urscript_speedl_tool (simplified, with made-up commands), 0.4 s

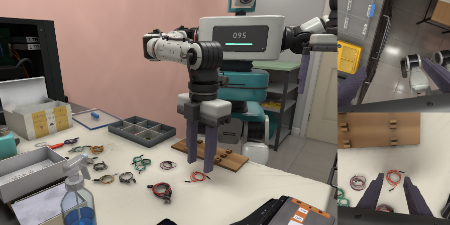R 78 291 496, 0 100 0, 61 0 -79, 46. L 488 149 685, 0 100 0, -97 0 24, 128. Camera 331, 0 31 95, 100 0 0

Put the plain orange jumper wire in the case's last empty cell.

right: speedl(in_tool([-0.013, 0.000, 0.068, 0.00, 0.00, 0.10]), a=5)
right: rq_move(164)
left: speedl(in_tool([0.000, 0.000, 0.000, 0.00, 0.00, 0.00]), a=5)
left: rq_move(0)
